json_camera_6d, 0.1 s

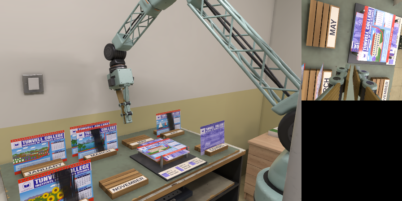R -115 90 1078, 19 98 -6, 60 -16 -79, 8. Camera 498, 2 -98 -20
{"arm": {"position": [-0.115, 0.090, 1.078], "rotation": [0.779, -0.114, 0.616, 0.598, -0.159, -0.785], "gripper": 0.008}}

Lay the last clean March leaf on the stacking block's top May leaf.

{"arm": {"position": [-0.169, 0.076, 1.072], "rotation": [0.778, -0.112, 0.618, 0.612, -0.089, -0.786], "gripper": 0.009}}
